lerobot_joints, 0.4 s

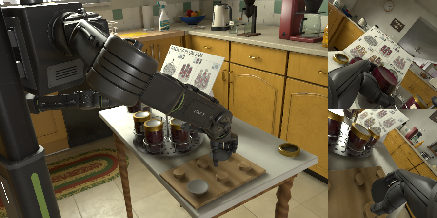R joints 94 119 -131 113 93 -22 -32, 271 -482 68, 0 -1 -100, 97 25 0, 52, tips 13 7 105, 18 73 106, 4 69 105, -11 67 103, -23 69 91. L joints -10 28 -42 117 -44 -11 142, 381 -23 121, 25 -96 -14, -97 -25 -1, 56, tips 12 -4 105, 17 -72 105, 3 -73 106, -11 -74 102, -24 -76 91. Torso joints 731. Base. Camera -354 -848 532, 68 62 -39, 65 -75 -7
{"right_j1.pos": 93.6, "right_j2.pos": 118.8, "right_j3.pos": -130.8, "right_j4.pos": 113.0, "right_j5.pos": 93.0, "right_j6.pos": -22.0, "right_j7.pos": -31.8, "right_grip.pos": 64, "right_thumb_x.pos": 12.7, "right_thumb_y.pos": 7.1, "right_thumb_z.pos": 104.8, "right_index_x.pos": 17.7, "right_index_y.pos": 73.5, "right_index_z.pos": 105.7, "right_middle_x.pos": 3.7, "right_middle_y.pos": 69.5, "right_middle_z.pos": 105.4, "right_ring_x.pos": -10.8, "right_ring_y.pos": 67.0, "right_ring_z.pos": 102.5, "right_little_x.pos": -23.0, "right_little_y.pos": 68.8, "right_little_z.pos": 91.2, "left_j1.pos": -10.0, "left_j2.pos": 27.6, "left_j3.pos": -42.2, "left_j4.pos": 116.6, "left_j5.pos": -43.9, "left_j6.pos": -11.4, "left_j7.pos": 141.7, "left_grip.pos": 69, "left_thumb_x.pos": 12.1, "left_thumb_y.pos": -4.1, "left_thumb_z.pos": 105.1, "left_index_x.pos": 17.5, "left_index_y.pos": -72.2, "left_index_z.pos": 105.3, "left_middle_x.pos": 3.3, "left_middle_y.pos": -72.8, "left_middle_z.pos": 105.5, "left_ring_x.pos": -10.8, "left_ring_y.pos": -74.5, "left_ring_z.pos": 102.5, "left_little_x.pos": -23.8, "left_little_y.pos": -75.7, "left_little_z.pos": 90.9, "t1.pos": 731.2, "forward.pos": 0.0, "left.pos": 0.0, "turn_left.pos": 0.0}

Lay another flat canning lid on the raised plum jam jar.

{"right_j1.pos": 98.6, "right_j2.pos": 111.3, "right_j3.pos": -127.2, "right_j4.pos": 129.0, "right_j5.pos": 59.2, "right_j6.pos": -33.2, "right_j7.pos": 14.1, "right_grip.pos": 62, "right_thumb_x.pos": 12.8, "right_thumb_y.pos": 8.6, "right_thumb_z.pos": 104.9, "right_index_x.pos": 17.7, "right_index_y.pos": 72.6, "right_index_z.pos": 105.8, "right_middle_x.pos": 3.7, "right_middle_y.pos": 69.3, "right_middle_z.pos": 105.3, "right_ring_x.pos": -10.8, "right_ring_y.pos": 66.8, "right_ring_z.pos": 102.5, "right_little_x.pos": -23.0, "right_little_y.pos": 67.9, "right_little_z.pos": 92.2, "left_j1.pos": 47.2, "left_j2.pos": 38.3, "left_j3.pos": -81.7, "left_j4.pos": 96.5, "left_j5.pos": -15.9, "left_j6.pos": 18.7, "left_j7.pos": 150.7, "left_grip.pos": 51, "left_thumb_x.pos": 11.1, "left_thumb_y.pos": -44.3, "left_thumb_z.pos": 99.2, "left_index_x.pos": 17.4, "left_index_y.pos": -48.8, "left_index_z.pos": 102.5, "left_middle_x.pos": 3.3, "left_middle_y.pos": -58.0, "left_middle_z.pos": 102.5, "left_ring_x.pos": -10.2, "left_ring_y.pos": -65.3, "left_ring_z.pos": 102.1, "left_little_x.pos": -22.5, "left_little_y.pos": -69.3, "left_little_z.pos": 92.3, "t1.pos": 730.8, "forward.pos": 0.0, "left.pos": 0.1, "turn_left.pos": 0.0}
